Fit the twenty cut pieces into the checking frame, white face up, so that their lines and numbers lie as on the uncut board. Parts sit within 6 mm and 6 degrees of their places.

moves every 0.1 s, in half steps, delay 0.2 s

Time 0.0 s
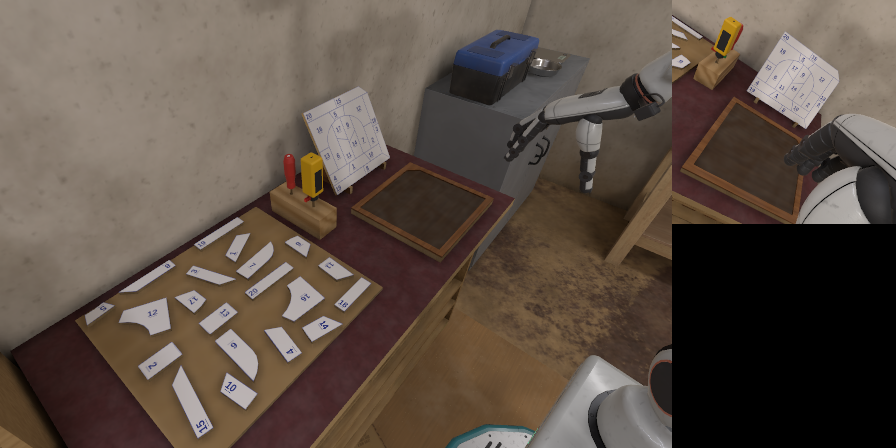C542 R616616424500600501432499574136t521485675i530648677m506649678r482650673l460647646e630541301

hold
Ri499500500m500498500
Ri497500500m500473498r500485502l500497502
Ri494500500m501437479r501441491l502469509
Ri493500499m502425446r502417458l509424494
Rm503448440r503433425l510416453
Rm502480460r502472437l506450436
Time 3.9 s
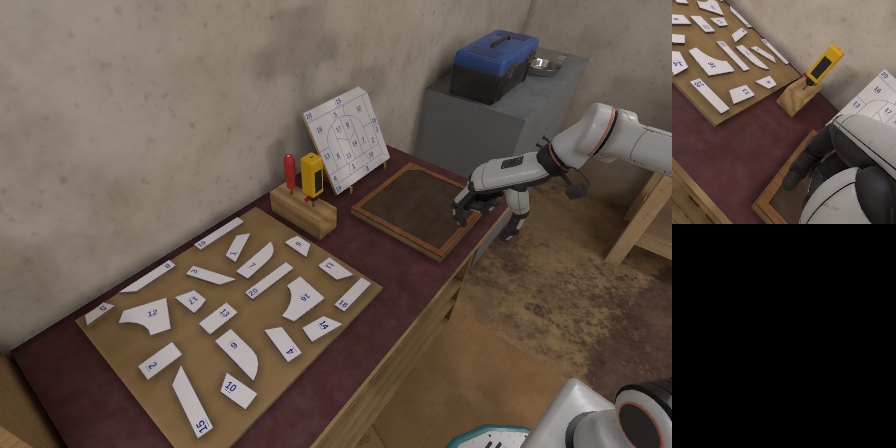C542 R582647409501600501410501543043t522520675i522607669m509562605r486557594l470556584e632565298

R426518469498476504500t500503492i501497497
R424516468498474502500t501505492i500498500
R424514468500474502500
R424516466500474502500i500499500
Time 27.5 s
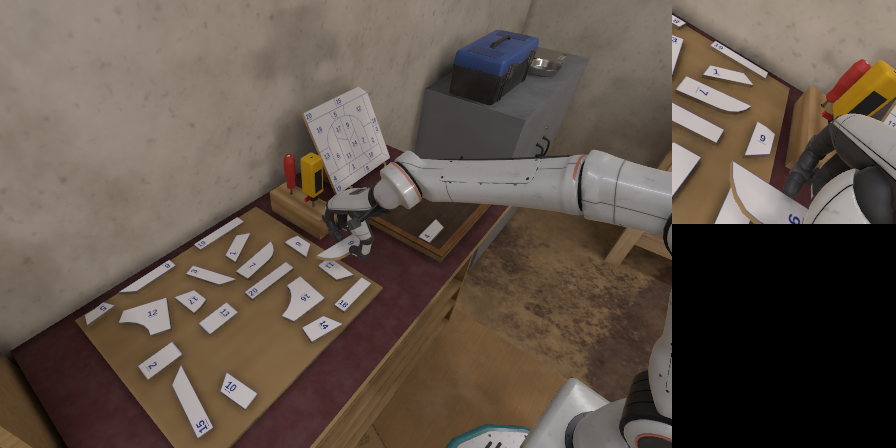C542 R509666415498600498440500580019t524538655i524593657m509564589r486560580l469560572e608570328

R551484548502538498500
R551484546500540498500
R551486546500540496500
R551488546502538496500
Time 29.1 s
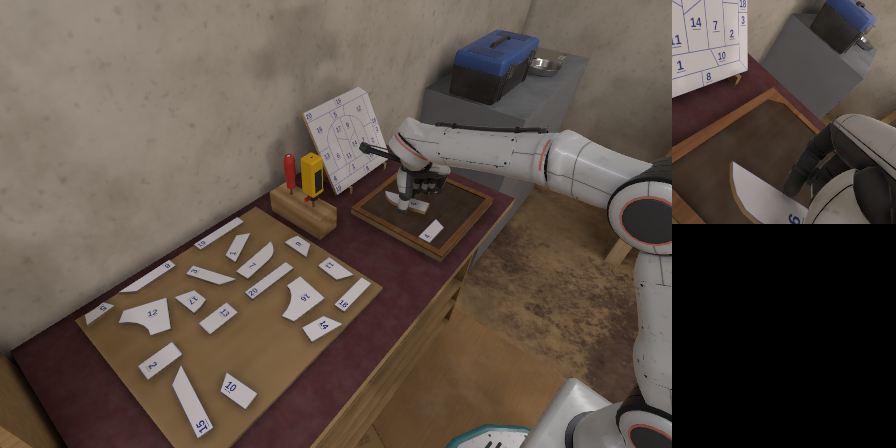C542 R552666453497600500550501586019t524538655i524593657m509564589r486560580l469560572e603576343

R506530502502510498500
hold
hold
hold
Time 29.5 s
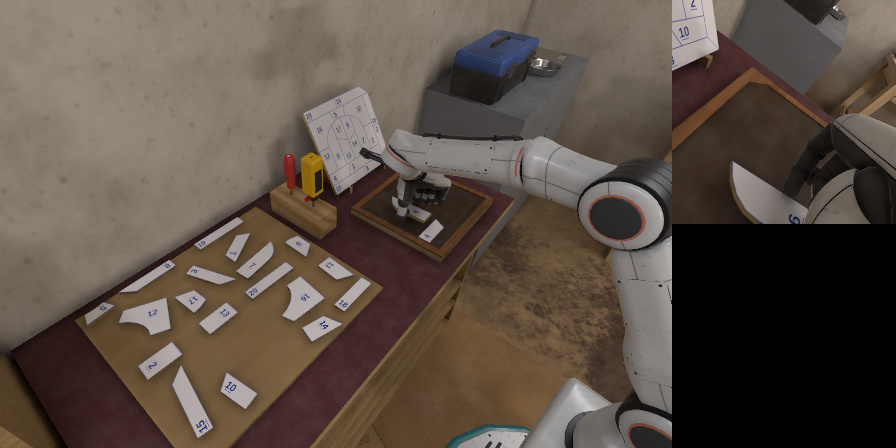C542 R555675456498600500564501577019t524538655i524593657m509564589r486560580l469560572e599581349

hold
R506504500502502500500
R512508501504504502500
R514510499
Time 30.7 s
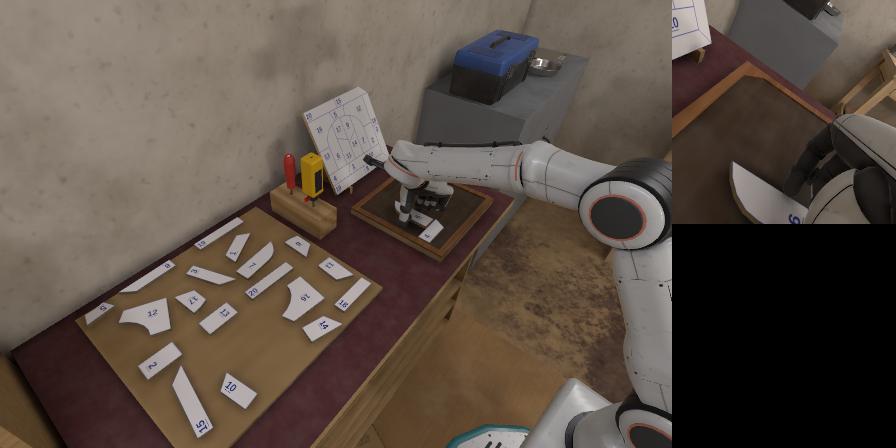C542 R557679456497600503566500575019t524538655i524593657m509564589r486560580l469560572e600581349

R502502498t501510497i501491497
R502500498t500503499i500497499
Rt500499500i500501500
Rt500498500
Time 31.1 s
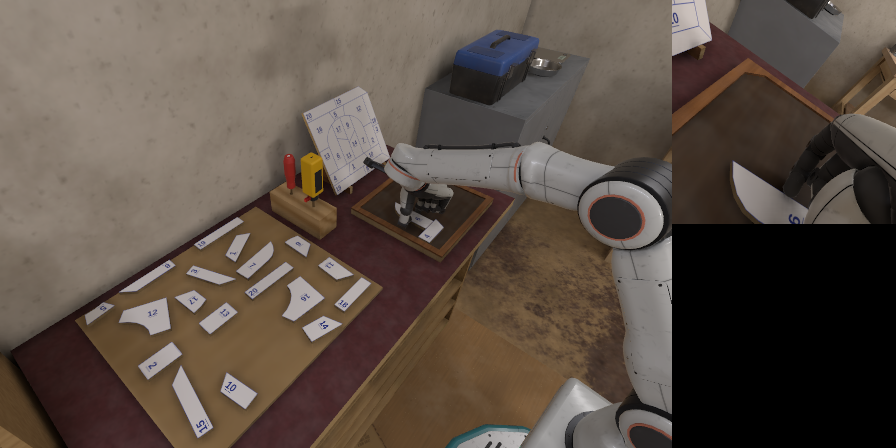C542 R557681456497600503566500575019t524538655i524593657m509564589r486560580l469560572e600581349

Rt500497500i500502500
Rt500497500i500503500
Rt500499500i500503500m500499505r500498503l500499502
Rm500498510r500497509l501497507
Rt500501500m500497511r500500507l500498505
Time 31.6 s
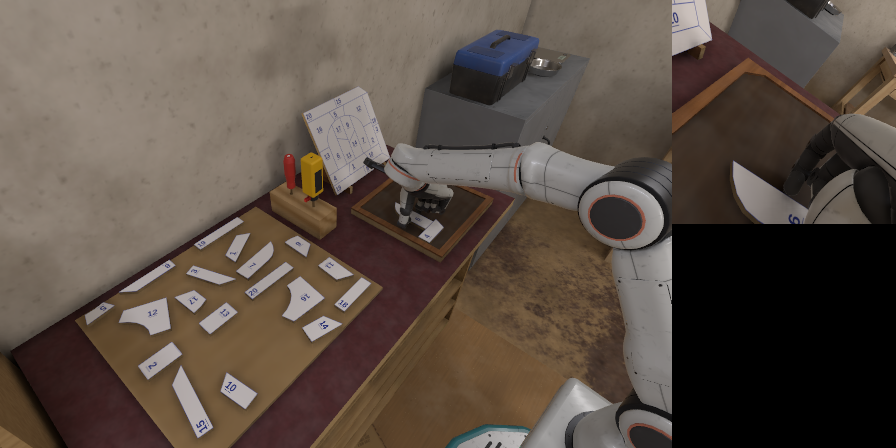C542 R557681456497600503566500575023t524535655i524596657m509564589r486560580l469560572e600581349

Rm500500508r500499504l501497505
Rm500500506r500500503l501498504
Rl501498504
Rm500500503r500500503l501500503
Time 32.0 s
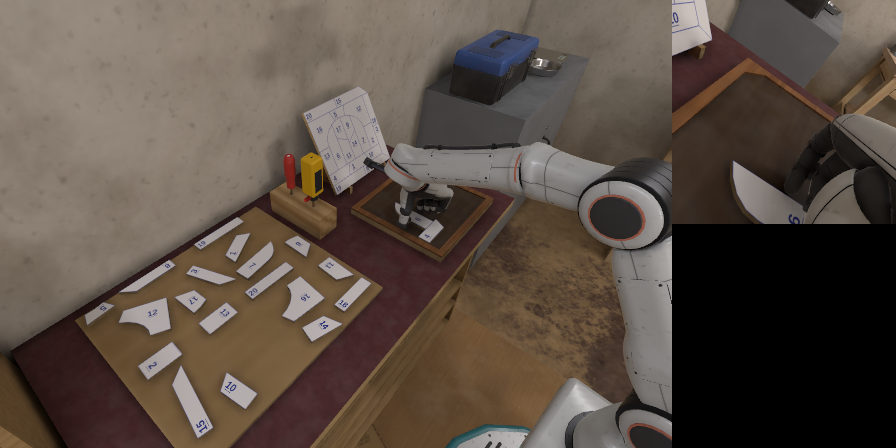C542 R557681456497600503566500575022t524536655i524597657m509562602r486558588l469556579e600581349

R500496498r500500503l501500502
R496482494r500500503l500501502
R489466485r500499502
R469458464
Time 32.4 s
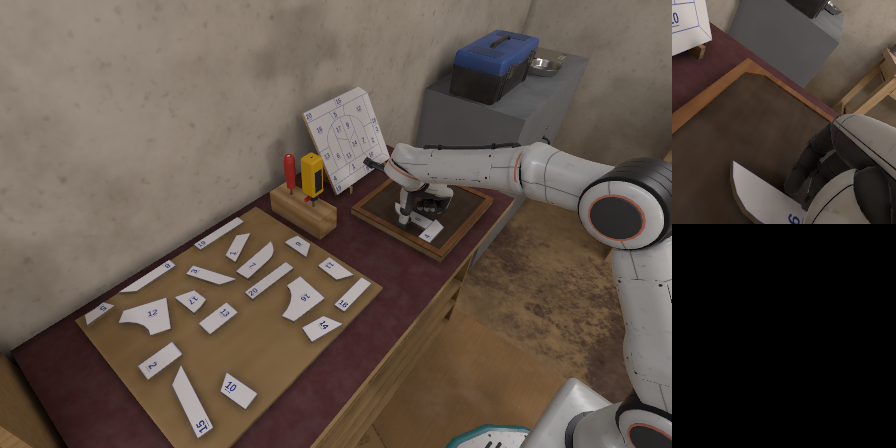C542 R557680456497600503566500575022t524536655i524597657m509562605r486558592l470555583e600581349

R448462440500498500500t499498500i499502500
R435472427500490500500i499502499
R431484423500480500500
R432492421498474500500
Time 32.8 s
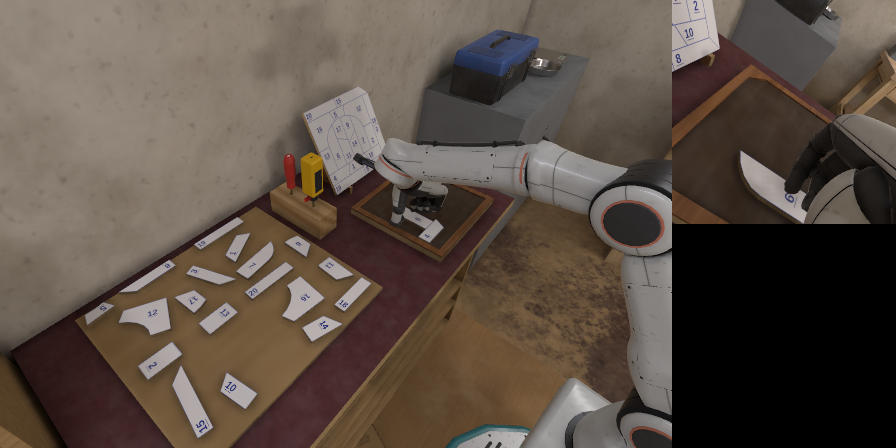C542 R548672447496600504565500576024t524535655i524598657m509562606r486557594l470556584e600578344

R430494419498472500500i500501500
R430494421498472500500
R431494423498472502500
R431494423498474502500
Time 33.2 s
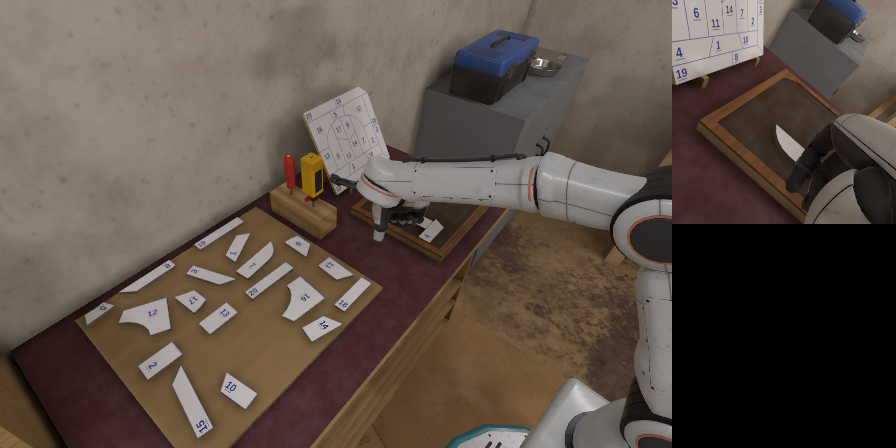C542 R533670429497600503549499587026t523534655i523600656m509562606r486557594l470556584e599575335

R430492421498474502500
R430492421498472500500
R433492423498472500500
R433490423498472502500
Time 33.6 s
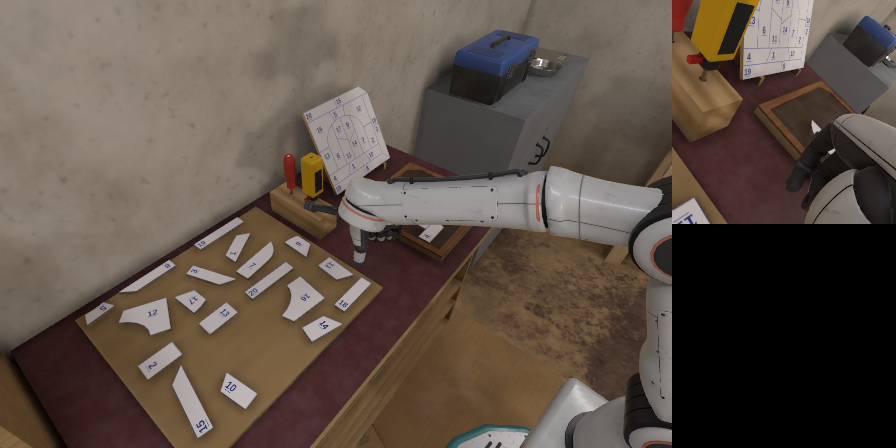C542 R517669412497600502531499595026t523534655i523600656m509562606r486557594l470556584e599573328

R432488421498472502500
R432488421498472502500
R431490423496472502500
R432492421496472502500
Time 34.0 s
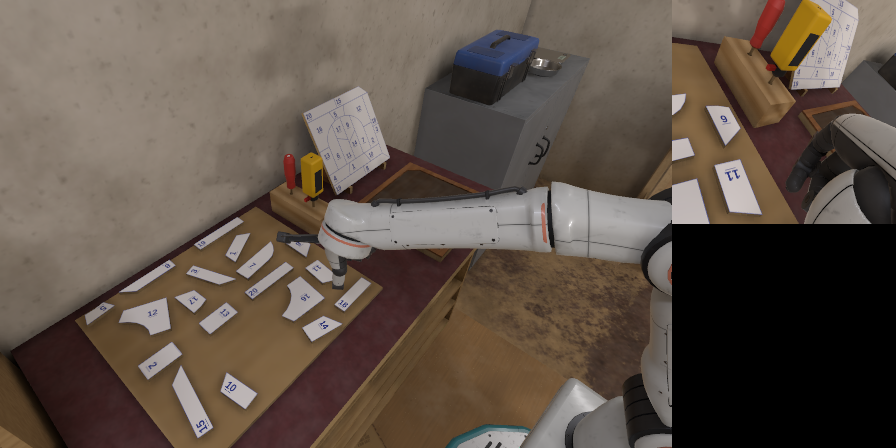C542 R503667394497600502511499599026t523534655i523600656m509562606r486557594l470556584e598572323

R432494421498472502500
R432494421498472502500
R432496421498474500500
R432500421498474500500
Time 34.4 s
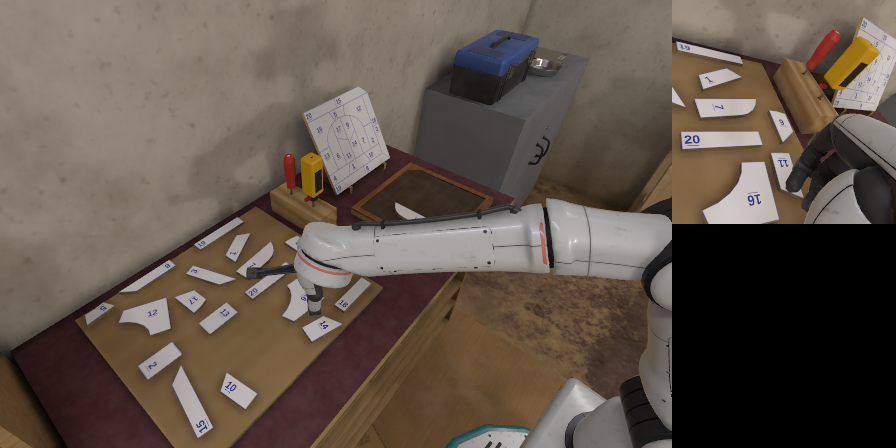C542 R487665377497600500490500600026t523534655i523600656m509562606r486557594l470556584e594573319

R432502421498472502500
R434504421498472502500
R434506421498472502500
R434510419498472502500
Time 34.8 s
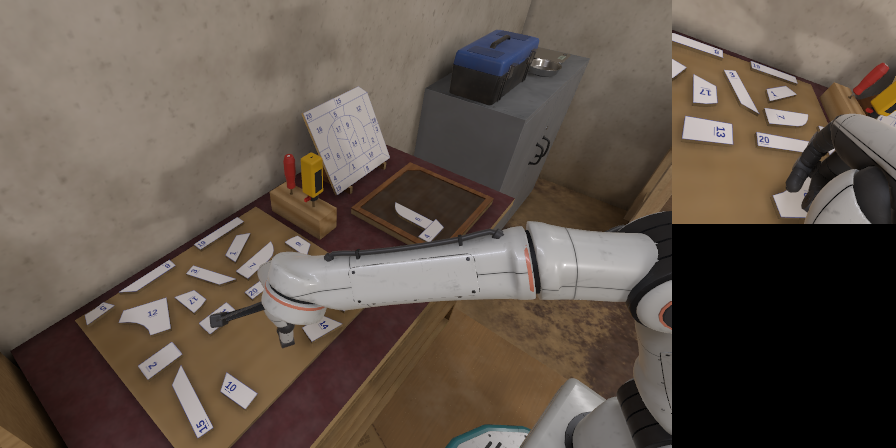C542 R472666359498600499470500595026t523534655i523600656m509562606r486557594l470556584e589575315

R434510421498472502500
R435512423498474502500
R439514427498476502500
R450512440500480504500
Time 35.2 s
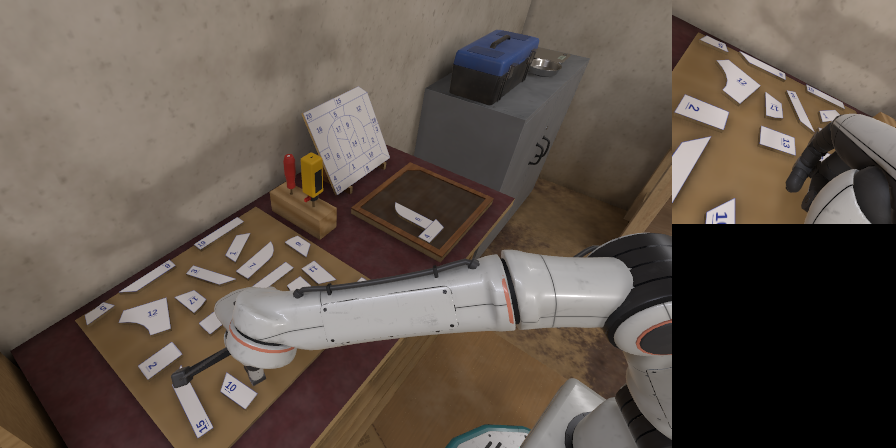C542 R458668341499600499451501587026t523534655i523600656m509562606r486557594l470556584e581579311

R467508461500486504500
R485504483498492502500
hold
R502498502
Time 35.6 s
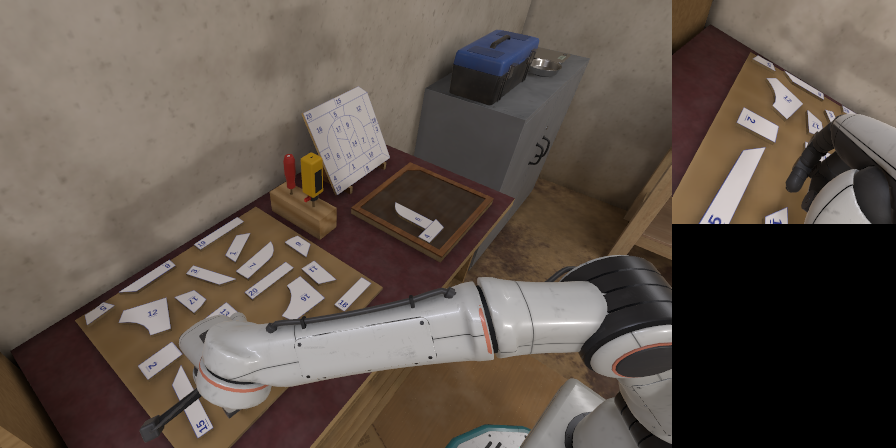C542 R449670330499600499440500580026t523534655i524600656m509562606r486557594l470556584e575584308

hold
B501500500
B507497500
B519491500
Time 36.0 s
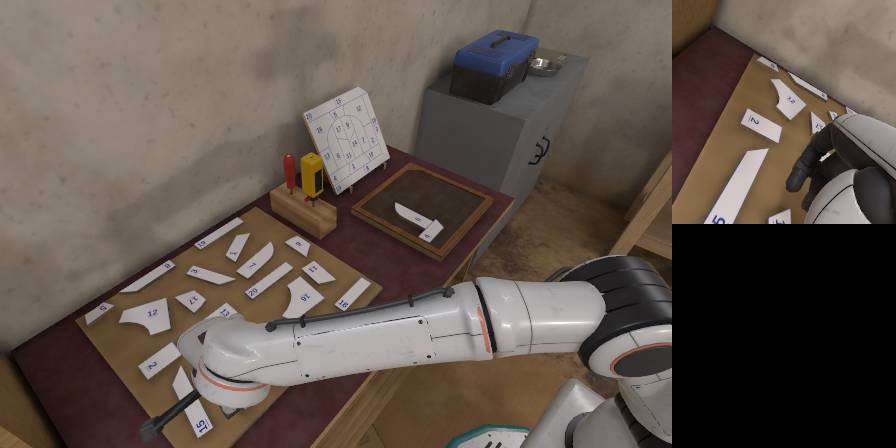C542 R448670329498600498440501580026t523534655i524600656m509562606r486557594l470556584e575584308

B533485500
B544480499
B551478499
B553477500
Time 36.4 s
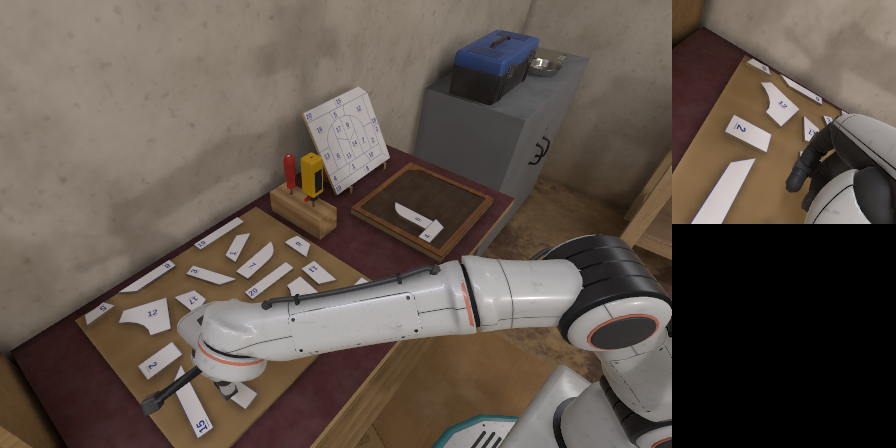C542 R445670340498600498440500580026t523534655i524600656m509562606r486557594l470556584e572584316

B551477500
B545480499
B535484499
B523490500
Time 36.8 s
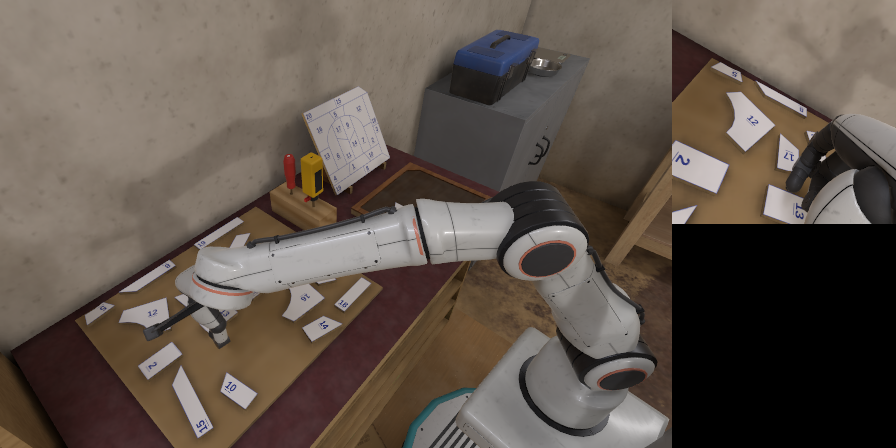C542 R437671364499600498440501580026t523534655i524600656m509562606r486557594l470556584e564584339

B510496500
hold
hold
hold
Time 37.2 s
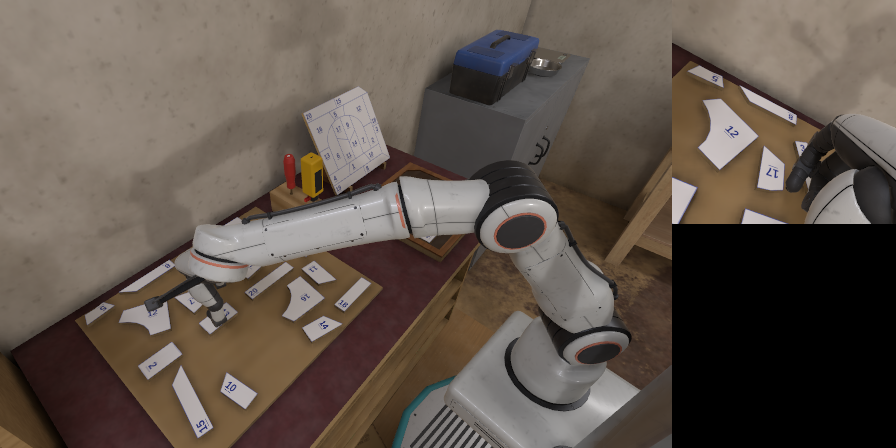C542 R434670372498600498440501580026t523534655i523600656m509562606r486557594l470556584e561584351

hold
hold
hold
R491500485500498500500
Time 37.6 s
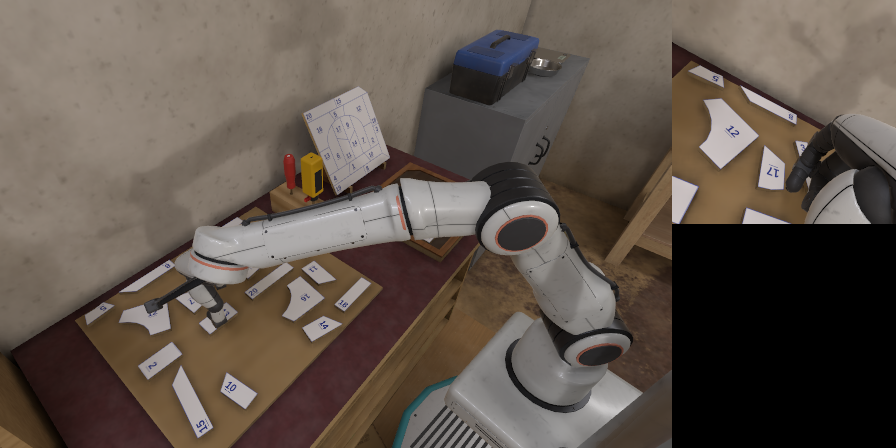C542 R434671372498600498440501580026t523534655i523600656m509562606r486557594l470556584e561584350

R476504468500494500500
R458510445502488500500
R443514430502484500500
R437520425500482500500
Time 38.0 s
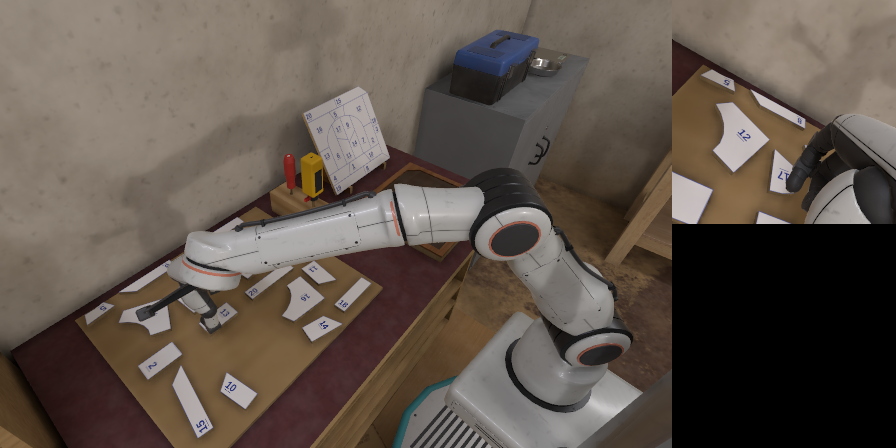C542 R430671368499600498438501578026t523534655i523600656m509562606r486557594l470556584e558586350

R441526430500482500500
R456528447500486502500
R474526468500492504500
R491514489
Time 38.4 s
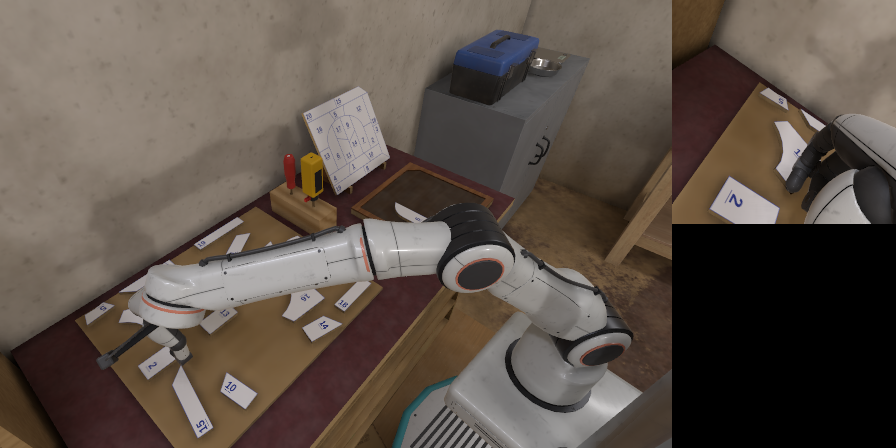C542 R417676352500600499428501570026t523534655i524600656m509562606r486557594l470556584e548597344

R498502496
hold
hold
R500504500
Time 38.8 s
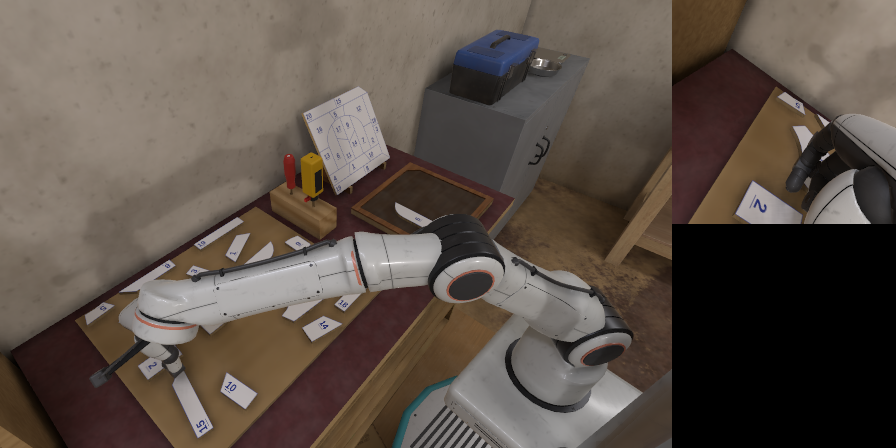C542 R415680349499600499427500568026t523534655i524600656m509562606r486557594l470556584e545600343

R500512498
R500514498
R502510498
hold
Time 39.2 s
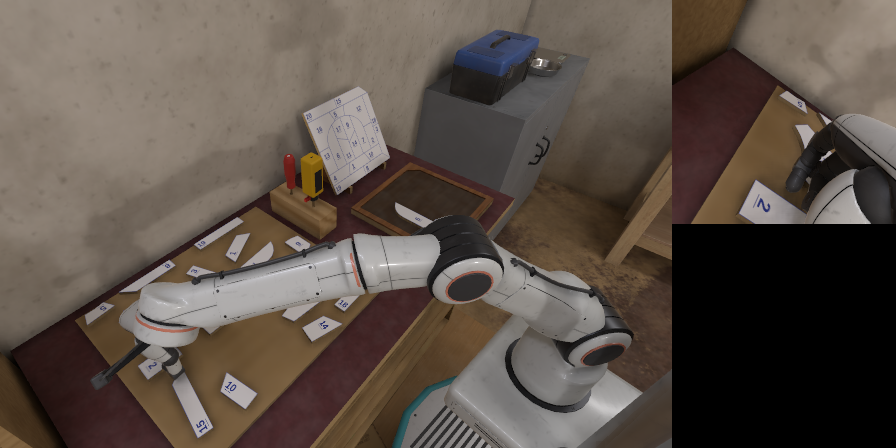C542 R415681349499600499427500568026t523534655i524600656m509562606r486557594l470556584e545601343

R504500500
hold
Rt501506500i501495500
R502500500i501489501
Rt501505500
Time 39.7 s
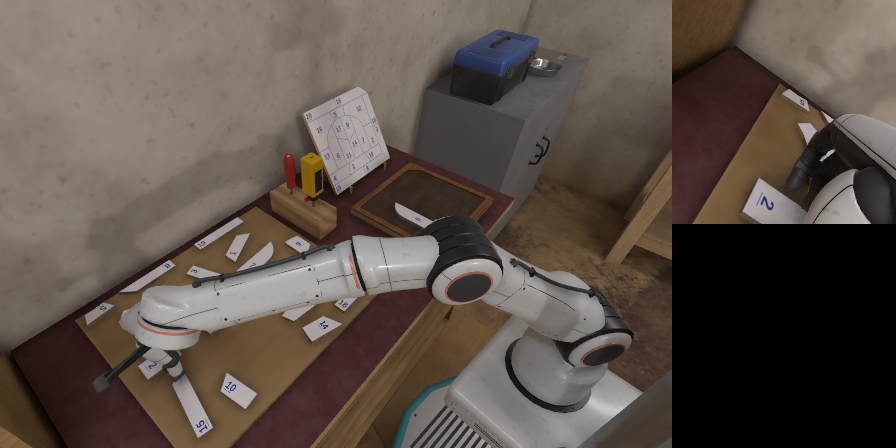C542 R415682349499600499427500568026t523534655i524600656m509562606r486557594l470556584e545601343

Ri500495500
Rt500503498i501496497m500500499r500500499
Rt500508496i501492495m500500495r500500496l501500496
Rt501512495i502489494
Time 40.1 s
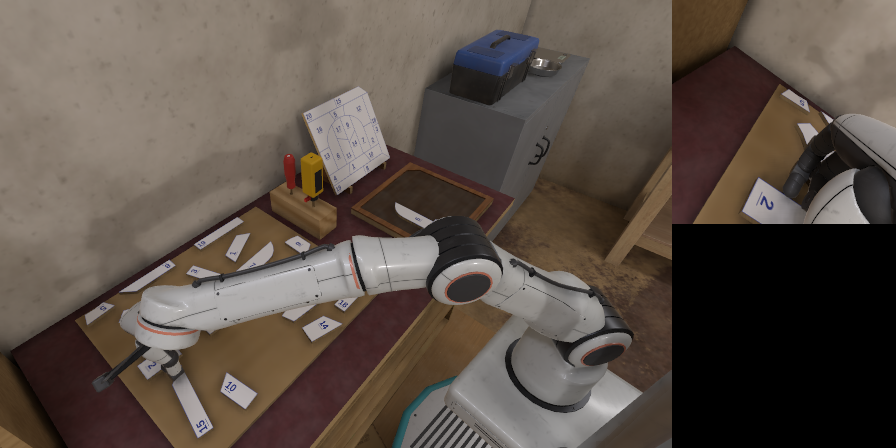C542 R414682349499600499427500568018t524537656i524593658m509562606r486557594l470556584e545601343

Rm500500495r500500496l501501496
Rt501513496i502487495m500500495r500500496l501501496
Rr500500496
Rm500500496r500501496l500501497
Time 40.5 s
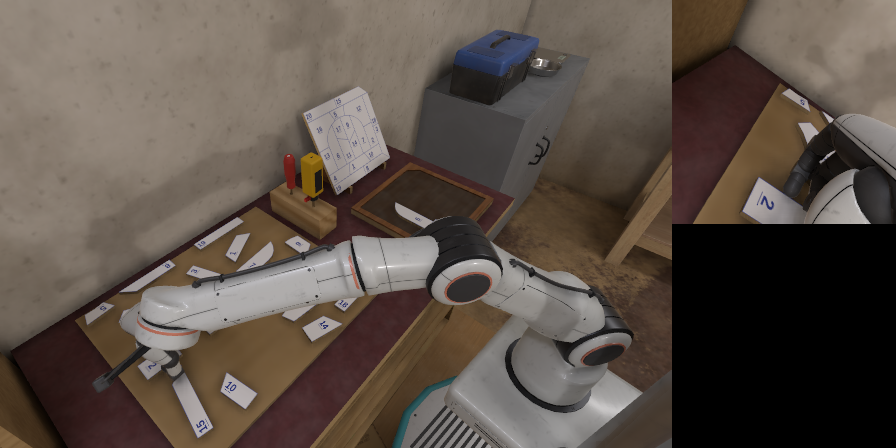C542 R414683349499600499427500568019t524537655i524593657m509562600r486557589l470556580e545601343

Rm500500496r500501496l500501497
hold
R504488502m500500496r499501497l500501497
R506470506
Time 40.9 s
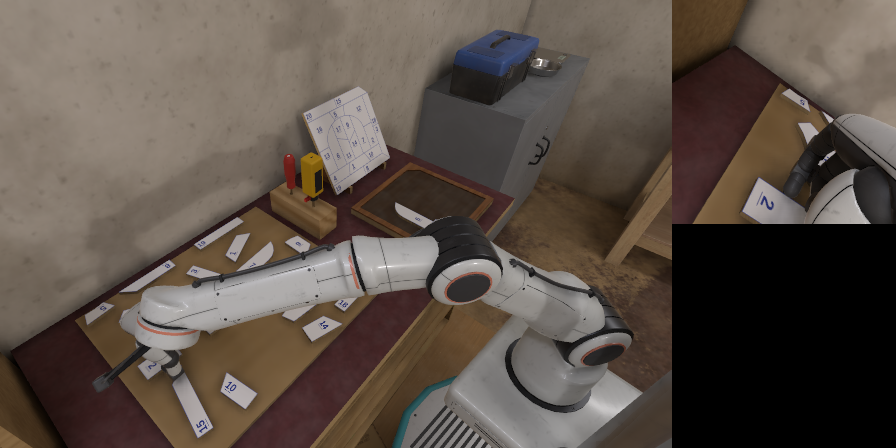C542 R414683349499600499427500568019t524537655i524593657m509562594r487557584l470558576e545601343

R511446521500492502500m500501497r499502498l500501498
R521428542498480500500
R533426565498474500500
R543436577498472500500m500501499r500502499
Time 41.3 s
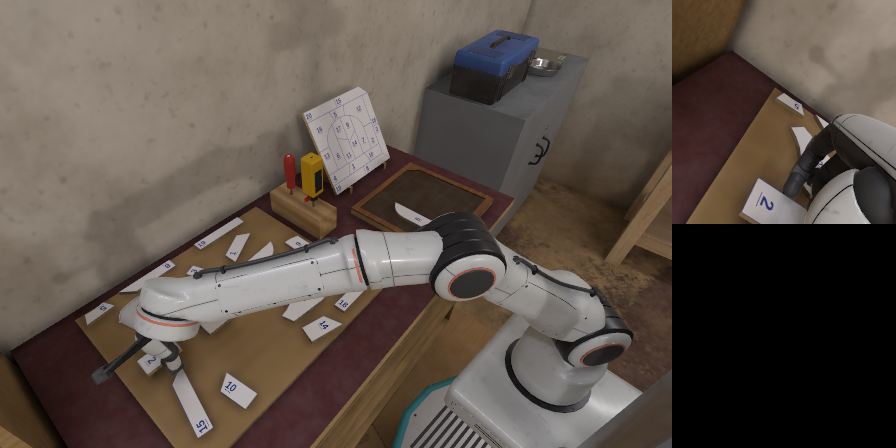C542 R415677351499600499425500566019t524537655i524593657m509562590r486558581l469559573e547598344

R552450582498470500500
R560458585498470502500
R568466579498472502500
R575470574500472500500
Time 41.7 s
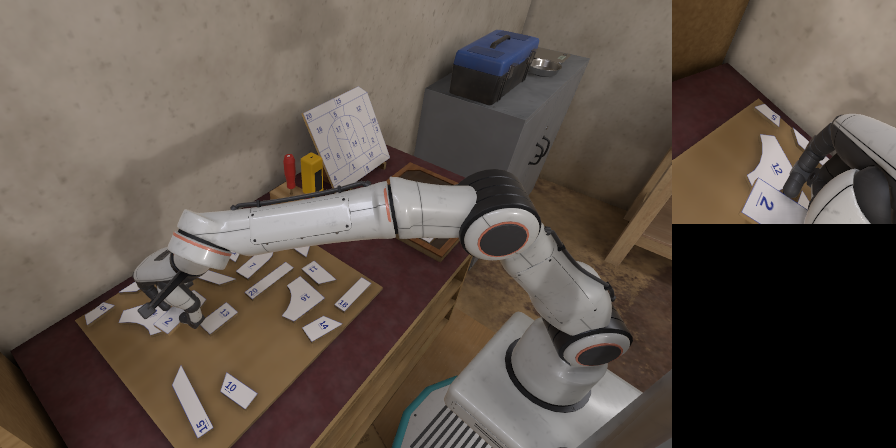C542 R423664366499600498413500549020t524537655i524593657m509564589r486561580l469559572e558586353

R584476564500470500500
R592482557498470500500
R597486549498472498500
R599490541498472498500
